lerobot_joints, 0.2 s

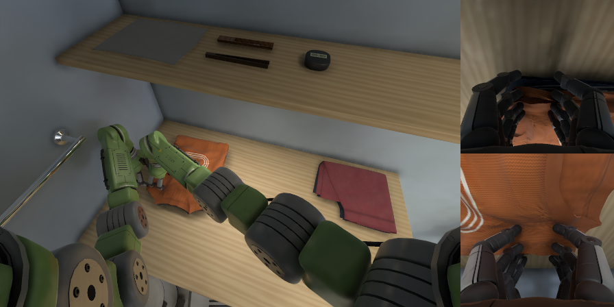R joints -47 60 -9 30 161 84 36, 502 293 58, 6 20 -98, -97 26 0, 50, tips 18 -33 147, 18 33 147, -18 33 147, -18 -33 147. L joints 23 10 37 51 140 130 -84, 517 354 49, -4 -15 -99, 97 -26 0, 52, tips 19 34 146, 18 -34 147, -18 -34 147, -18 34 147. Torso joints 738. Base. Head 0 54. Camera 106 3 795, 58 0 -81, 0 -100 0
{"right_j1.pos": -47.3, "right_j2.pos": 60.3, "right_j3.pos": -8.6, "right_j4.pos": 30.1, "right_j5.pos": 161.4, "right_j6.pos": 84.2, "right_j7.pos": 36.5, "right_grip.pos": 39, "right_thumb_x.pos": 18.3, "right_thumb_y.pos": -32.5, "right_thumb_z.pos": 146.6, "right_index_x.pos": 18.4, "right_index_y.pos": 33.1, "right_index_z.pos": 146.7, "right_middle_x.pos": -18.4, "right_middle_y.pos": 32.7, "right_middle_z.pos": 146.7, "right_ring_x.pos": -18.4, "right_ring_y.pos": -32.9, "right_ring_z.pos": 146.8, "left_j1.pos": 23.5, "left_j2.pos": 10.0, "left_j3.pos": 37.4, "left_j4.pos": 50.8, "left_j5.pos": 140.4, "left_j6.pos": 130.1, "left_j7.pos": -84.3, "left_grip.pos": 41, "left_thumb_x.pos": 18.5, "left_thumb_y.pos": 34.2, "left_thumb_z.pos": 146.5, "left_index_x.pos": 18.4, "left_index_y.pos": -33.6, "left_index_z.pos": 146.6, "left_middle_x.pos": -18.4, "left_middle_y.pos": -33.7, "left_middle_z.pos": 146.6, "left_ring_x.pos": -18.4, "left_ring_y.pos": 33.9, "left_ring_z.pos": 146.8, "t1.pos": 738.2, "forward.pos": 0.0, "left.pos": 0.0, "turn_left.pos": 0.0, "pan.pos": -0.1, "tilt.pos": 54.4}

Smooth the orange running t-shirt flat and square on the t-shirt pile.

{"right_j1.pos": -47.3, "right_j2.pos": 60.1, "right_j3.pos": -8.6, "right_j4.pos": 30.2, "right_j5.pos": 161.4, "right_j6.pos": 84.1, "right_j7.pos": 36.5, "right_grip.pos": 40, "right_thumb_x.pos": 18.3, "right_thumb_y.pos": -32.8, "right_thumb_z.pos": 146.7, "right_index_x.pos": 18.4, "right_index_y.pos": 33.7, "right_index_z.pos": 146.7, "right_middle_x.pos": -18.4, "right_middle_y.pos": 33.0, "right_middle_z.pos": 146.8, "right_ring_x.pos": -18.4, "right_ring_y.pos": -33.3, "right_ring_z.pos": 146.8, "left_j1.pos": 23.5, "left_j2.pos": 10.0, "left_j3.pos": 37.3, "left_j4.pos": 50.8, "left_j5.pos": 140.4, "left_j6.pos": 130.1, "left_j7.pos": -84.3, "left_grip.pos": 41, "left_thumb_x.pos": 18.5, "left_thumb_y.pos": 34.1, "left_thumb_z.pos": 146.5, "left_index_x.pos": 18.4, "left_index_y.pos": -34.0, "left_index_z.pos": 146.7, "left_middle_x.pos": -18.4, "left_middle_y.pos": -33.8, "left_middle_z.pos": 146.6, "left_ring_x.pos": -18.4, "left_ring_y.pos": 34.3, "left_ring_z.pos": 146.8, "t1.pos": 738.1, "forward.pos": 0.2, "left.pos": -0.1, "turn_left.pos": 0.0, "pan.pos": -0.1, "tilt.pos": 54.4}
